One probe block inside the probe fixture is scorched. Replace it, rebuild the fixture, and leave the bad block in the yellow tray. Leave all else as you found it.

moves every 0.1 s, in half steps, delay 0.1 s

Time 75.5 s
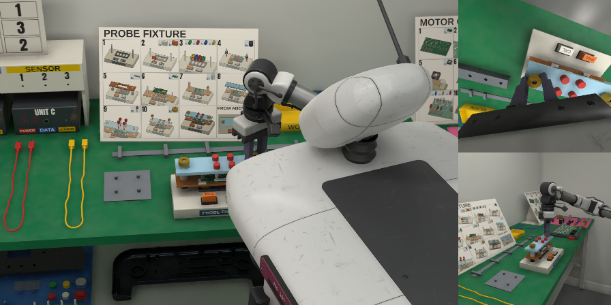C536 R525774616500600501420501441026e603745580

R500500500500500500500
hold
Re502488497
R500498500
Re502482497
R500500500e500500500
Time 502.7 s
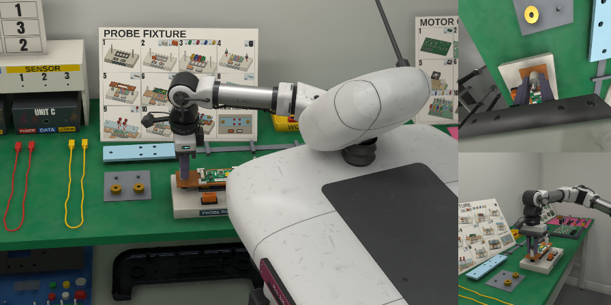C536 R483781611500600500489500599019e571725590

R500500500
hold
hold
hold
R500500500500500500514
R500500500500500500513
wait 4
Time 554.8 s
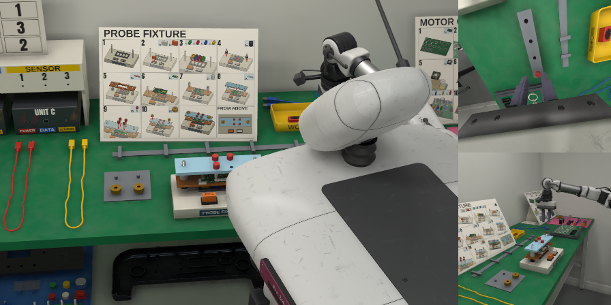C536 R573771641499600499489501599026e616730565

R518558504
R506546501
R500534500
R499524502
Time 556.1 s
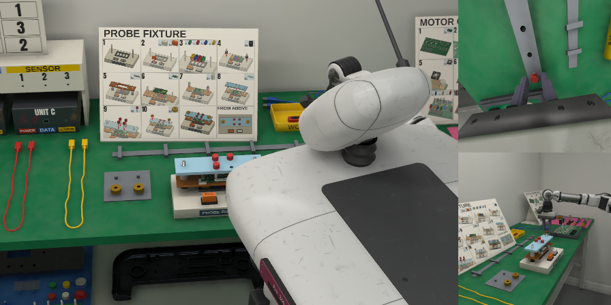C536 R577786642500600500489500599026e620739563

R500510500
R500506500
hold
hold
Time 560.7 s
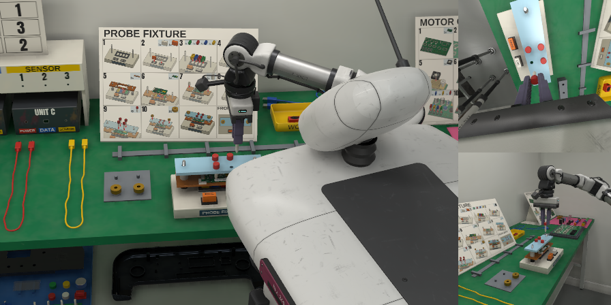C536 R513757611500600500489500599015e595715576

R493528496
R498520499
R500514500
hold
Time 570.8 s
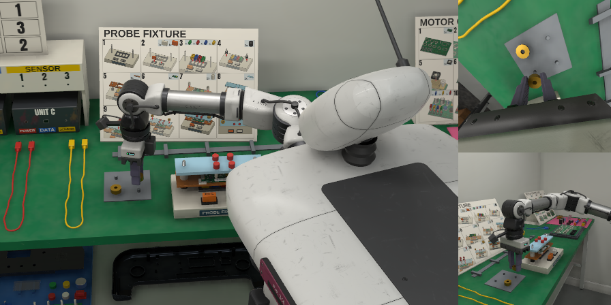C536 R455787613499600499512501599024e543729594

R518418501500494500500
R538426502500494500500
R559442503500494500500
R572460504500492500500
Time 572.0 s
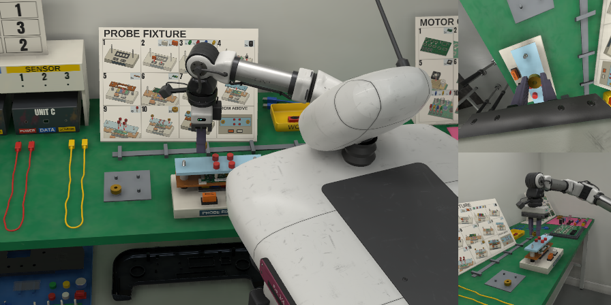C536 R495764614499600499498500600024e580720586

R588500505500494500500
R584500504500494500500
R575500504498494499500
R560506501498496499500
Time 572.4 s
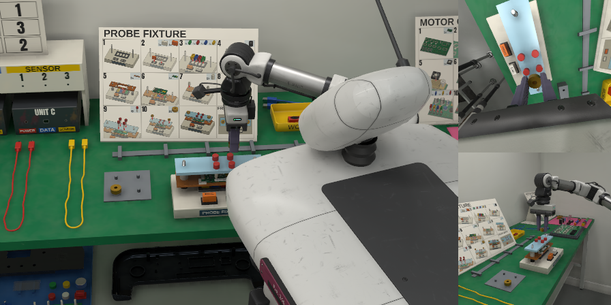C536 R514764615499600500493500600024e596722579

R547512500
R529516502500498500500
R513518501
R504516500500498500500
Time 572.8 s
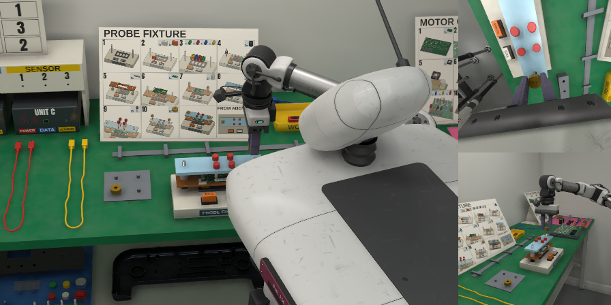C536 R525767616499600499490501600024e603725575

R503512499
hold
R500502500
hold
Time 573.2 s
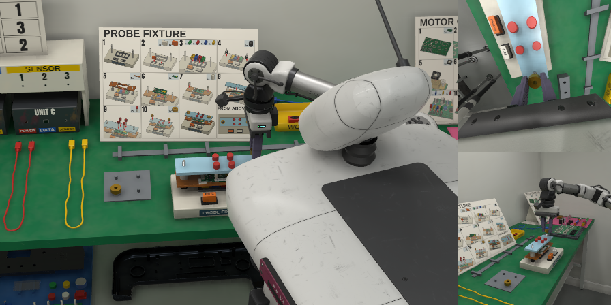C536 R525769615499600499489501599024e604726574

hold
R500500500
R500502500
R497504501
hold
R497502501
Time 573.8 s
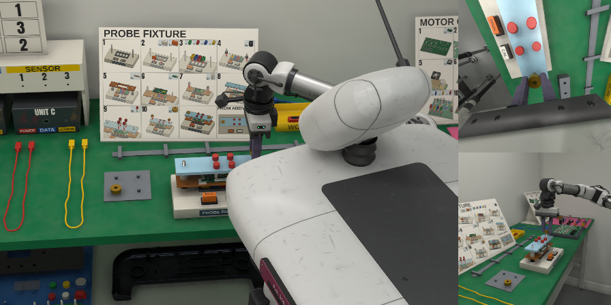C536 R525770616499600499489501599024e604727575

R500502500
R500504500
R500504500
R498504499
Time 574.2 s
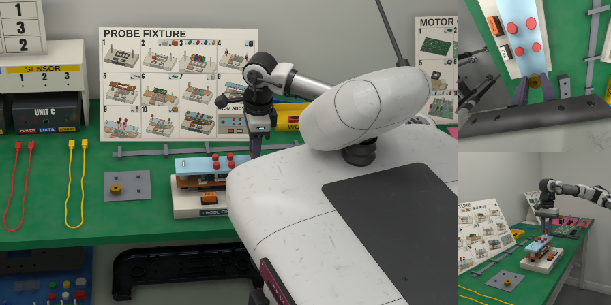C536 R525771616499600499489501599024e604727575

hold
R501502498
R503502499
R502504501
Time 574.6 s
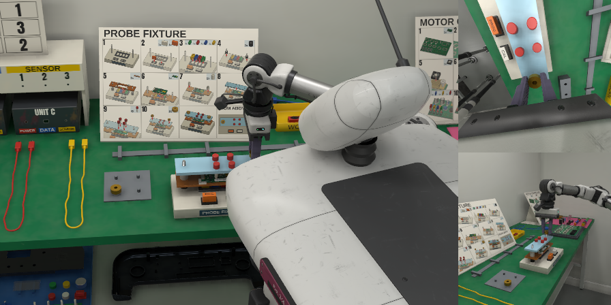C536 R525771615499600499489501599024e604727575

hold
R500504500
R500504500
R500504500
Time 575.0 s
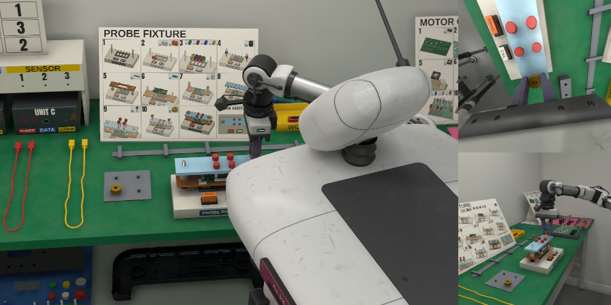C536 R525772615499600499489501599024e605727575

R500504500
R500504500
R500504500
R500504500
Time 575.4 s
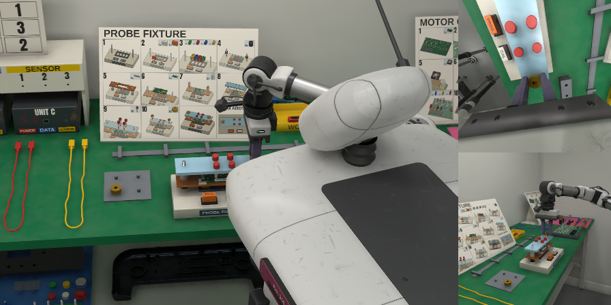C536 R525773615499600499489501599024e605728575

hold
R500502500
hold
hold
R500502500500500500507
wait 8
R500502500502500501500
hold
hold
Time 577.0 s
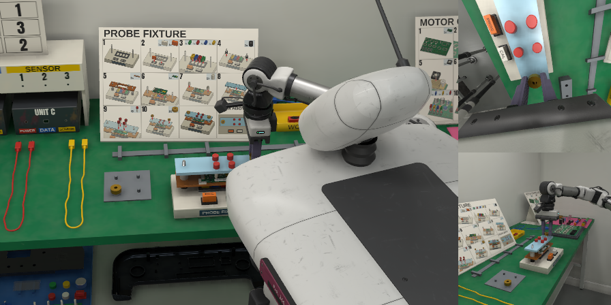C536 R525773615499600499489500599024e605728575

hold
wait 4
R500502500500506500500
R500502500500520500500
R500502500500528500500
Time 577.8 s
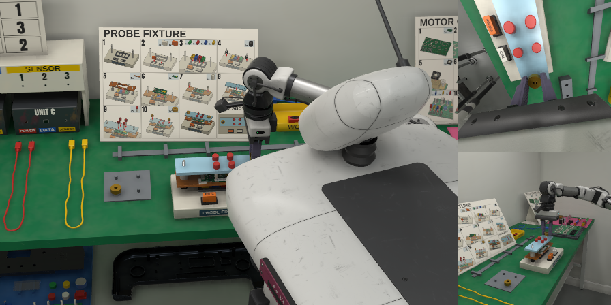C536 R525773615499600500493500600024e605728575

R500502500500530500500
R500502500500532500500
R500502500500532500500
R500502500500532500500
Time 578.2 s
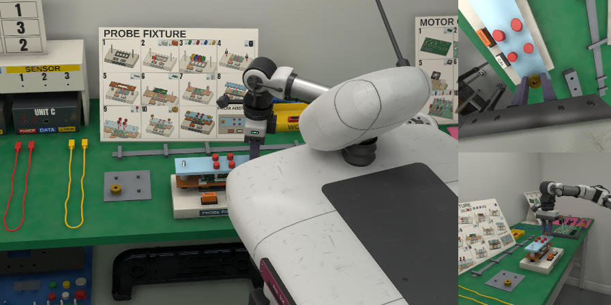C536 R525773615499600500516500599024e605726574

R500502500500532500500
R500502500500530500500
R500502500500530500500
R500502500500532500500
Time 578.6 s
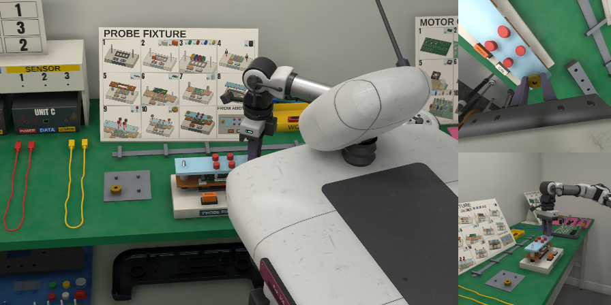C536 R525773616499600500538500592024e605724573

R500502500500532500500
R500502500500530500500
R500502500500530500500
R500502500500532500500
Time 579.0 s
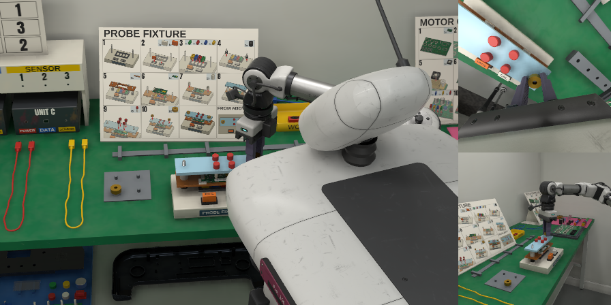C536 R525773616499600500558500581024e605722572

R500502500500532500500
R500502500500530500500
R500502500500530500500
R501502498500524500500
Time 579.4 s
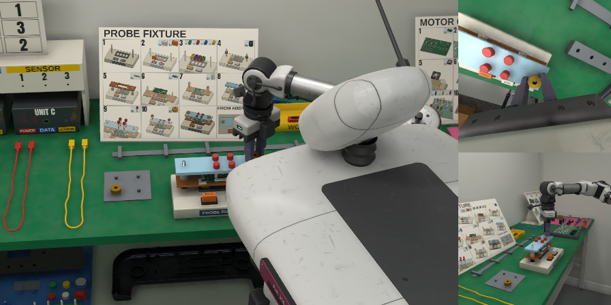C536 R525773616499600500576500565024e604719572

hold
hold
R500502500498500499500
hold
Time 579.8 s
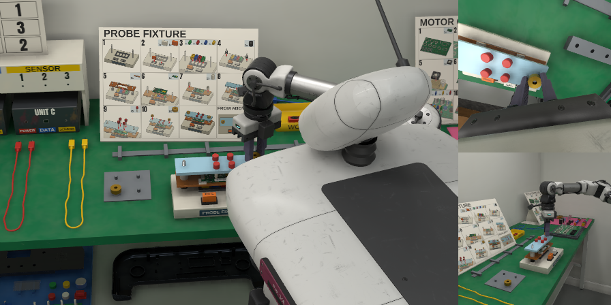C536 R525773616499600501581500559024e604718571

hold
R501502498500514500500
R501502498500538500500
R500502500500556500500
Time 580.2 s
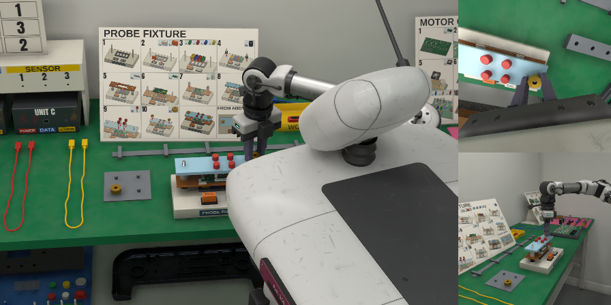C536 R525773616499600500585500552024e604718571

R500502500500562500500
R500502500500562500500
R500502500498562499500
R500502500498562499500
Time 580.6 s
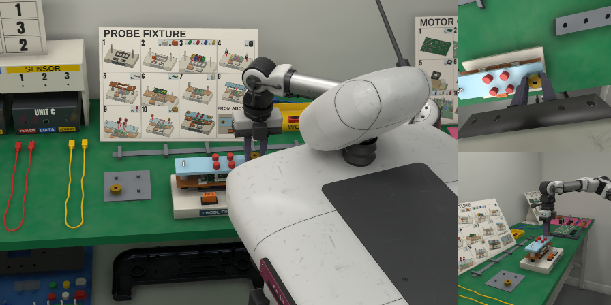C536 R525773616500600500600500510024e603713569

R500500500500500500500
hold
hold
hold
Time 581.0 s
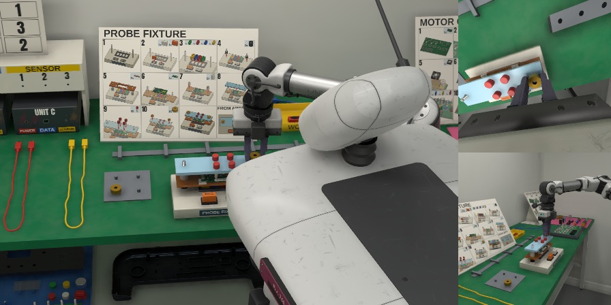C536 R525773616500600500600500504024e602712569

hold
R500500500500500500515
R500500500500500500514
hold
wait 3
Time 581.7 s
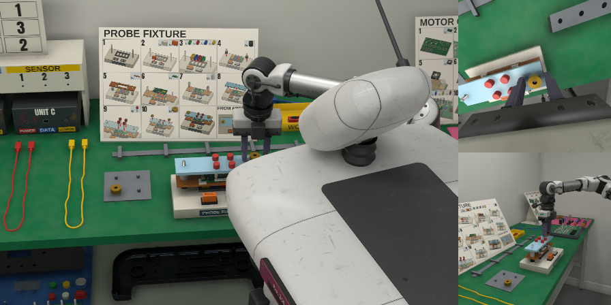C536 R525773616500600500600500504038e602712569

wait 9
Re508534514
Re515566525
Re512580531
Re506578529
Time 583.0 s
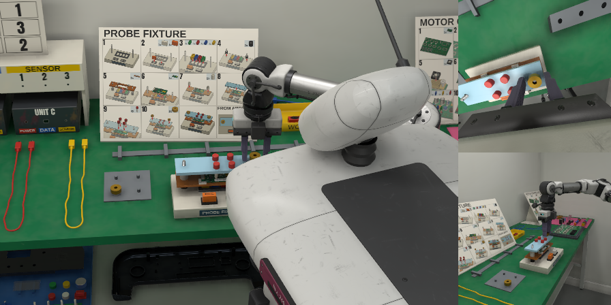C536 R525773616500600500600500504038e604718571

Re501578529
Re495580527
Re489580526
Re483578525
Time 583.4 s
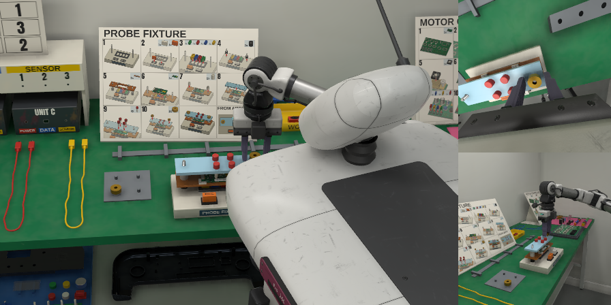C536 R525773616500600500600500504038e604735577

Re479574523
Re479566520
hold
hold
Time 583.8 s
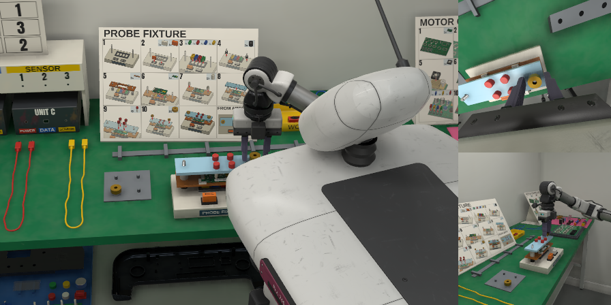C536 R525773616500600500600500504038e601751582

hold
R500500500500492500500
R500500500500472500500
R500500500500454500500
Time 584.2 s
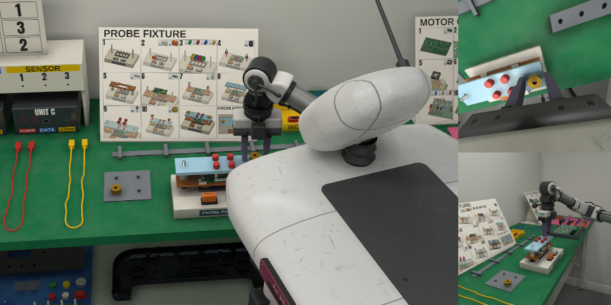C536 R525773616500600500600500506038e600752582

R498500499500446500500
R499500497500444500500
R501500498500444500500
R501500498500444500500
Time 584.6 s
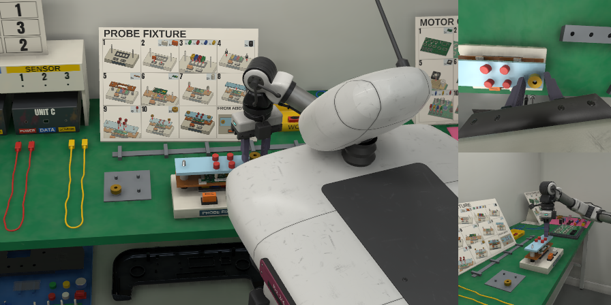C536 R525773615500600500591500542038e600753582

R500500500500444500500
R500500500500444500500
R500500500500444500500
R500500500500444500500
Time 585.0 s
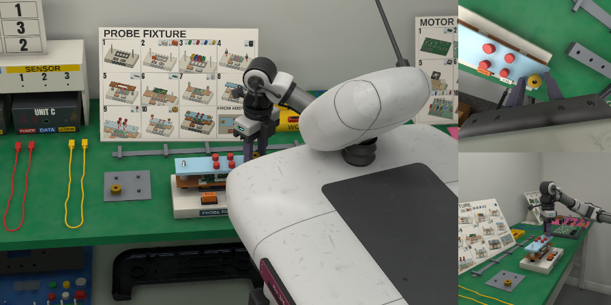C536 R525773615500600500566500575038e600754582

R500500500500444500500
R500500500500444500500
R500500500500444500500
R499500502500444500500
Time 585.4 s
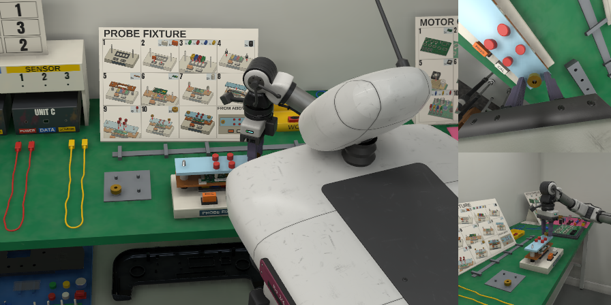C536 R525773615500600500529500596038e600754583

R497500501500444500500
R498500499500444500500
R501500498500444500500
R503500499499444502500
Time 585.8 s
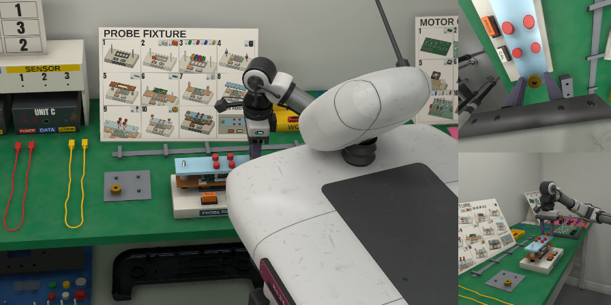C536 R525773615500600500488500599038e599755583

R502500501500444500500
R500500500500444500500
R500500500500444500500
R500500500500444500500
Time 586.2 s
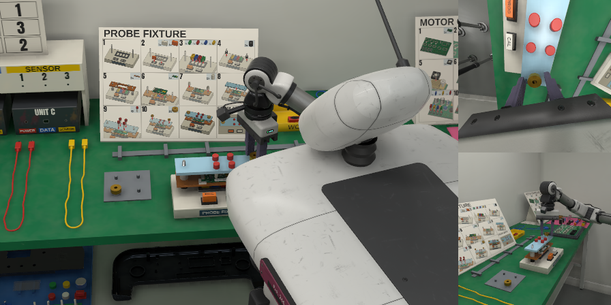C536 R525773615500600500448500586038e599755583

R499500502500444500500
R500500500500444500500
R500500500500444500500
R500500500500444500500
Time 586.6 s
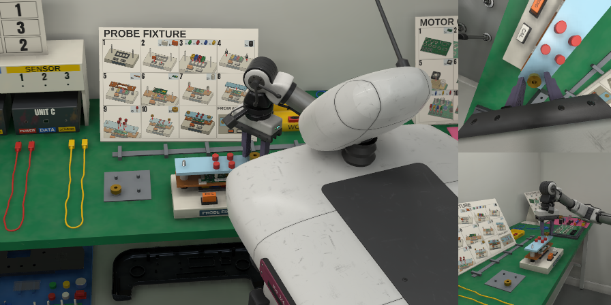C536 R525773616500600500418500557038e599755583

R500500500500444500500
R500500500500446500500
R501500498500446500500
R501500498500450500500
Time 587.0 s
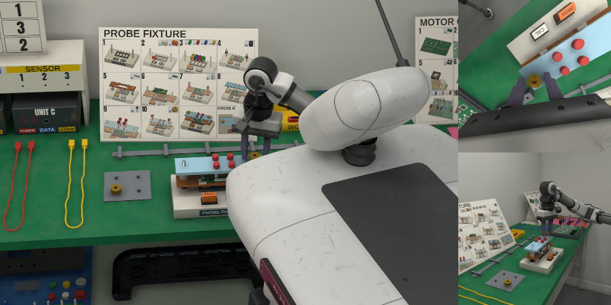C536 R525773616500600500402500519038e599755583

R502500501500472500500
R499500502500492500500
hold
R500500500
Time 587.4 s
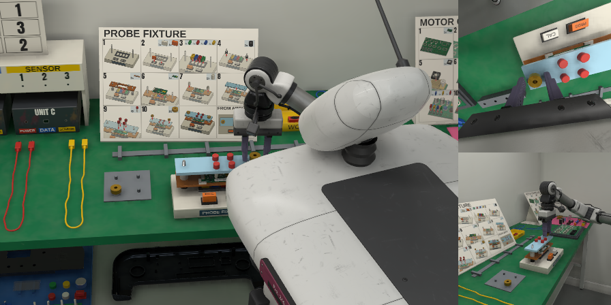C536 R525773616500600500400500496038e599755583

hold
hold
hold
R500500500500500500497
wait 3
R500500500500500500497
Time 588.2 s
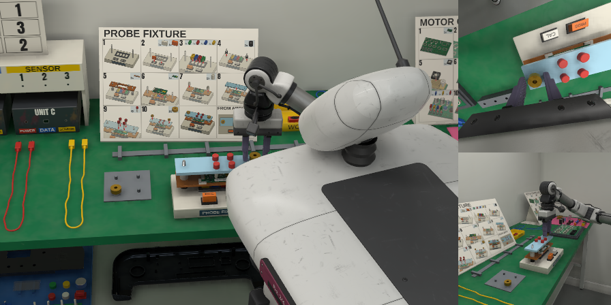C536 R525773616500600500400500496035e599755583

hold
R500500500500500500497
hold
R500500500500500500497
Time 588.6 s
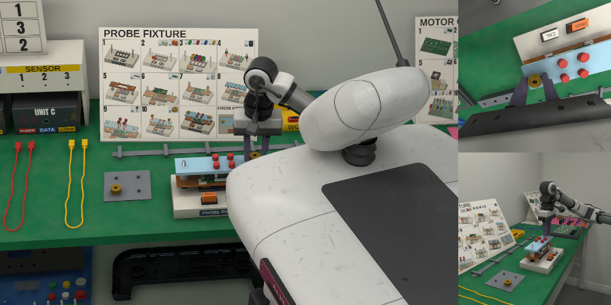C536 R525773616500600500400500496029e599755583

hold
R500500500500500500497
hold
R500500500500500500497
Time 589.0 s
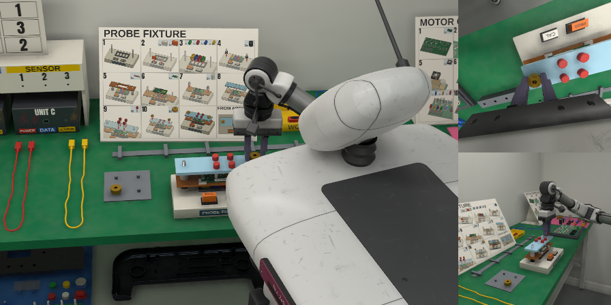C536 R525773616500600500400500496024e599755583

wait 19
R500500500500510500500
R500500500500540500500
R500500500500566500500
R500500500500578500500
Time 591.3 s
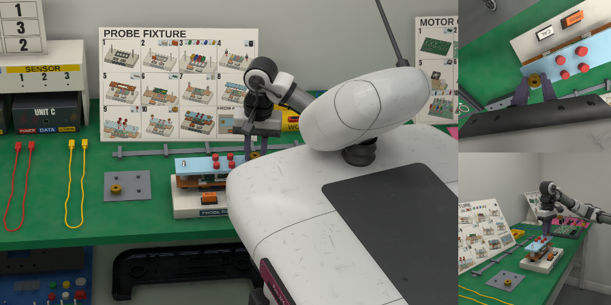C536 R525773616500600500401500516024e599755583

R500500500500580500500
R501500498500582500500
R501500498500582500500
R500500500500580500500
